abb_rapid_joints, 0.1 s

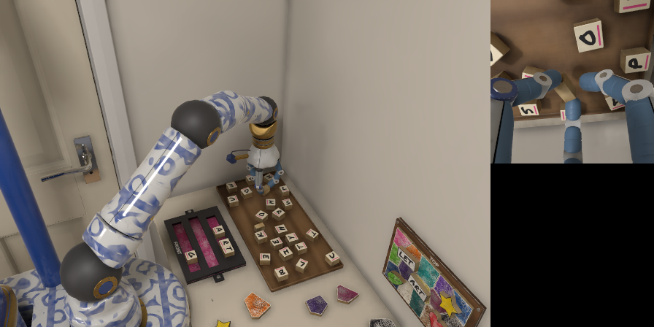R joints -28 49 19 74 -17 60 -11, 503 358 53, 1 0 -100, 50 86 0, 24, tips 0 -21 146, 14 9 144, -19 12 146. Torso joints 498. Camera 203 -620 934, 19 76 -62, 97 -25 -1
MoveAbsJ [-27.9,48.5,19.0,74.0,-16.7,59.7,-10.6], vmax, fine, tool0;
g_MoveTo 24.1;
Set_thumb [0.0,-21.2,146.3];
Set_index [14.2,8.8,144.1];
Set_middle [-18.7,12.1,146.2];
Set_torso [498.0];

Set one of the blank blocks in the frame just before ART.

MoveAbsJ [-27.3,42.9,19.0,80.9,-14.9,58.3,-6.9], vmax, fine, tool0;
g_MoveTo 9.2;
Set_thumb [0.0,-17.0,144.3];
Set_index [14.0,8.8,144.1];
Set_middle [-15.0,7.0,144.4];
